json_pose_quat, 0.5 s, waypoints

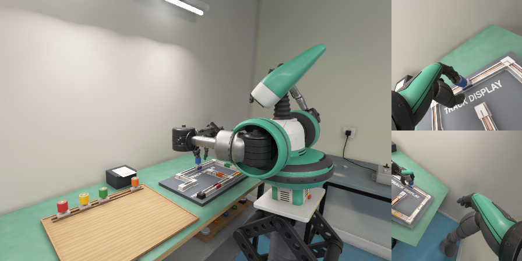R 328 -400 1266, 0 0 -100, 100 0 0, 96, tips 15 -12 123, 21 106 124, 4 106 125, -13 107 122, -28 104 102. L 530 -103 931, 0 -10 -99, -100 0 0, 37, tips 15 -20 124, 24 -73 125, 6 -72 125, -10 -41 66, -22 -39 59. Base. Camera -231 833 1351, 64 -74 -21, -75 -66 3
{"right": {"position": [0.328, -0.400, 1.266], "rotation": [0.002, -0.706, -0.708, -0.001], "gripper": 0.096, "thumb": [0.015, -0.012, 0.123], "index": [0.021, 0.106, 0.124], "middle": [0.004, 0.106, 0.125], "ring": [-0.013, 0.107, 0.122], "little": [-0.028, 0.104, 0.102]}, "left": {"position": [0.530, -0.103, 0.931], "rotation": [0.035, 0.708, -0.705, 0.037], "gripper": 0.037, "thumb": [0.015, -0.020, 0.124], "index": [0.024, -0.073, 0.125], "middle": [0.006, -0.072, 0.125], "ring": [-0.010, -0.041, 0.066], "little": [-0.022, -0.039, 0.059]}, "base": [0.000, 0.000, 0.000]}

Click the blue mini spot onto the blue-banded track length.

{"right": {"position": [0.329, -0.400, 1.266]}, "left": {"position": [0.530, -0.112, 0.913], "rotation": [-0.001, 0.709, -0.705, -0.002], "gripper": 0.039, "index": [0.023, -0.074, 0.125], "middle": [0.007, -0.075, 0.126], "little": [-0.021, -0.039, 0.059]}}
